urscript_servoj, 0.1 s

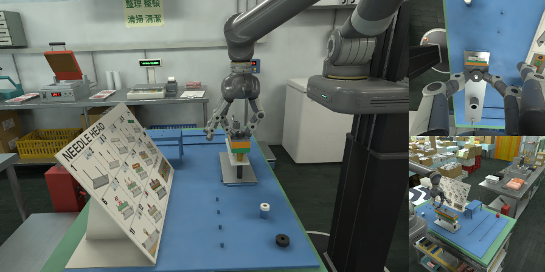R joints -85 54 -80 129 -94 -73 164, 439 147 190, 0 0 -100, 100 3 0, 26, tips 0 -27 176, 30 95 177, 0 22 179, -30 101 175. Torso joints 884. Base. Camera 541 902 458, 1 -94 -35, -100 0 -3
servoj([-1.4830, 0.9479, -1.3922, 2.2452, -1.6458, -1.2673, 2.8702])
rq_move(212)
set_thumb([0.000, -0.027, 0.176])
set_index([0.030, 0.095, 0.177])
set_middle([0.000, 0.022, 0.179])
set_ring([-0.030, 0.101, 0.175])
set_torso([0.884])
set_base([0.000, 0.000, 0.0000])

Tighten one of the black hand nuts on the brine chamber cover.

servoj([-1.4831, 0.9481, -1.3917, 2.2443, -1.6461, -1.2686, 2.8704])
rq_move(204)
set_thumb([0.000, -0.030, 0.176])
set_index([0.030, 0.094, 0.177])
set_middle([0.000, 0.025, 0.179])
set_ring([-0.030, 0.102, 0.174])
set_base([0.000, 0.000, 0.0001])
